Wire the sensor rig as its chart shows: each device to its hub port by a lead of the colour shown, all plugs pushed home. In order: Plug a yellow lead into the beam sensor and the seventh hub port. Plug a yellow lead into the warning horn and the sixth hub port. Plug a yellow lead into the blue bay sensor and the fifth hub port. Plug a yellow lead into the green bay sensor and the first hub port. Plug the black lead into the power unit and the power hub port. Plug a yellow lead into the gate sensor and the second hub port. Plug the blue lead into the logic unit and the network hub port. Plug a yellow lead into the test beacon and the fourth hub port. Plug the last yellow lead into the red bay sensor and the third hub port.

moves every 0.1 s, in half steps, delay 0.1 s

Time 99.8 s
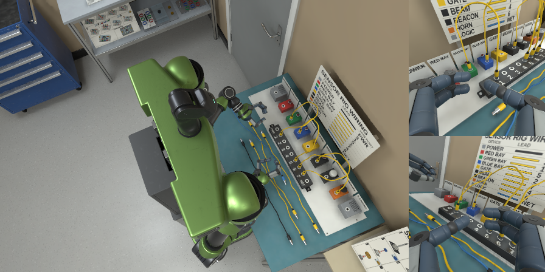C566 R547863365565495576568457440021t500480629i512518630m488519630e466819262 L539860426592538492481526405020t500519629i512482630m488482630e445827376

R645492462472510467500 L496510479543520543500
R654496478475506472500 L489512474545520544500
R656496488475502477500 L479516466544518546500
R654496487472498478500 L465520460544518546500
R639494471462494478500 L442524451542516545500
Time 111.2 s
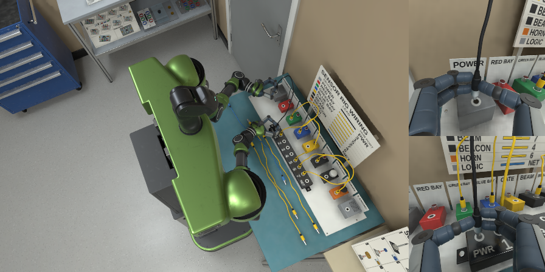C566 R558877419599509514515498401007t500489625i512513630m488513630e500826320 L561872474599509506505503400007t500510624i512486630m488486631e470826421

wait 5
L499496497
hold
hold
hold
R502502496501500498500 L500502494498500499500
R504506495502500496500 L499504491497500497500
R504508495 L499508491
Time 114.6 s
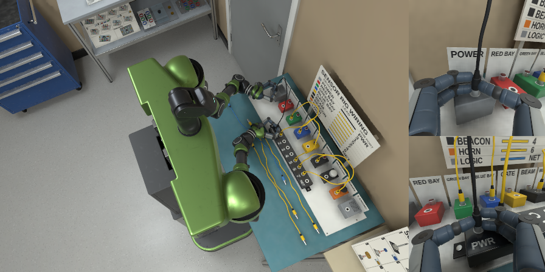C566 R558883419599507514514498401008t500489625i512513630m488513631e501824327 L561877474600508505505502400007t500510624i512486630m488486631e472824425

R487494495t500499500i500501500m500501500 L484490496t500502500i500498500m500498500
R473488493 L470486494t500502500i500498499m500497499
R454482490 L453480494
R440472488t500501500 L438470492t500502502i500498500m500498500
R430460486t500498502i500501500m500502500 L428458492t500504503
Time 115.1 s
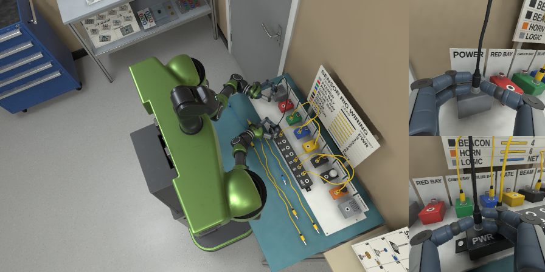C566 R554882419599508514515498401011t500487625i512515630m488515631e500825324 L557876474600508505505501400013t500513624i512483630m488483631e469826421

R429452473500494496500t500497503 L423448482505502504500t500504503m500499500
R431446452497482492500t500496503 L427444462515506515500t500504503
R438450425491470485500 L436448435525510530500
R446454400484458476500t500498501i500501500 L448456412535514542500
R456462385478450469500t500499501 L457466398538514550500t500501501
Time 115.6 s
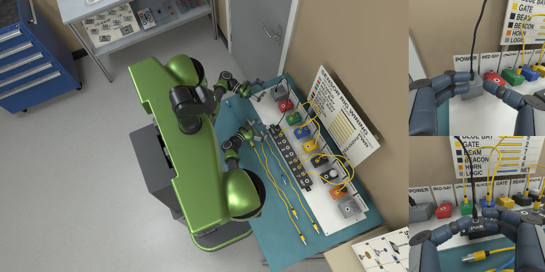C566 R540872412597505522522495403016t500484629i512516630m488517631e497829306 L542867468599516503502508400019t500518629i512482631m488481631e460830406

R464468377472448467500 L464476392541514553500
R471474376469450466500 L468484392540516555500
R473478375465452464500 L469492390539518557500
R491480380463462463500 L471498391537520556500
R519482389461474464500 L472504389537522556500
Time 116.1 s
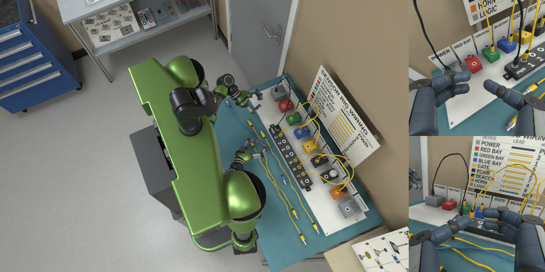C566 R532865388583493556551469420017t500483629i512517630m488517631e501826266 L534863446585552503483533407020t500519630i512482631m488481631e451829384

R558484407460492466500 L471512391536526554500
R596488425459506468500 L472518394538530550500
R622488435458516470500 L471526397539534548500
R635490434456520471500 L472532400540536544500
R633494423450520475500 L472544404541540543500
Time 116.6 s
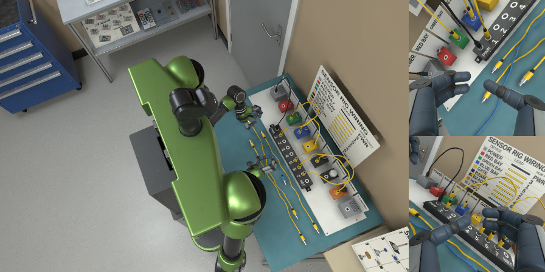C566 R545862369577492564545436438017t500482629i512517630m488517631e483818250 L528866422560580508451544425020t500519630i512482631m488481631e436827379

R626496409442518478500 L475556408540542540500
R617496399437514485500 L479568418537542537500
R609498393435510491500 L486576434529536534500
R613498404438508494500 L490576455521528528500
R627500422443506496500 L495570474512516524500
